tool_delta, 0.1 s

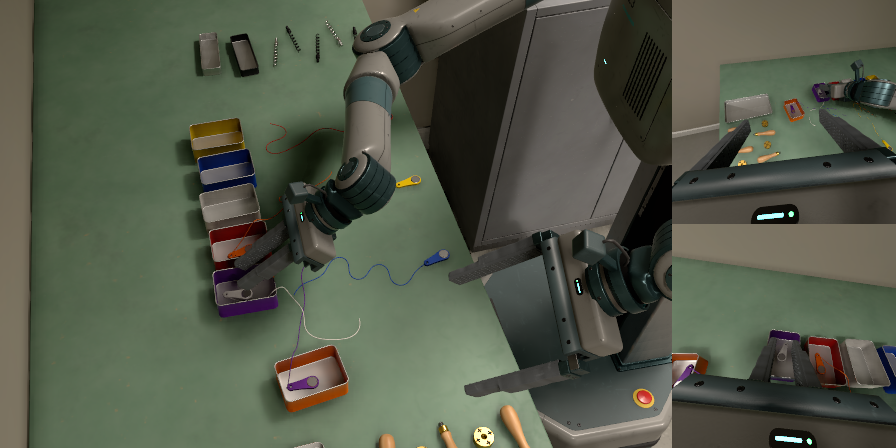R -155 1005 680, -73 67 -15, -19 0 98, 28. L 150 782 445, -74 67 8, -6 -18 98, 128. Camera 1896, -1 79 61, 100 1 0

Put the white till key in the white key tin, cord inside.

R484501520501500499500 L500500500500500500500
